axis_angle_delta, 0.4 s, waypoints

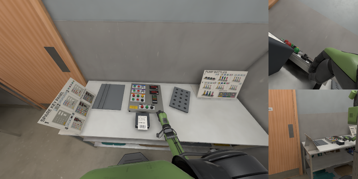R 461 -262 48, 70 1 -71, 71 1 70, 0, tips 15 39 124, 24 54 125, 6 50 123, -10 40 66. Base. Camera 122 -7 822, 65 -7 -76, -10 -99 0

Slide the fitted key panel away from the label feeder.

position: 0.7 -0.3 0.0; rotation: -0.31 -0.69 -0.65 0.2; gripper: 0.6; thumb: 0.0 0.0 0.0; index: 0.0 0.0 0.0; middle: 0.2 1.8 0.7; ring: 0.0 0.0 0.0
base: 0.0 0.0 0.0
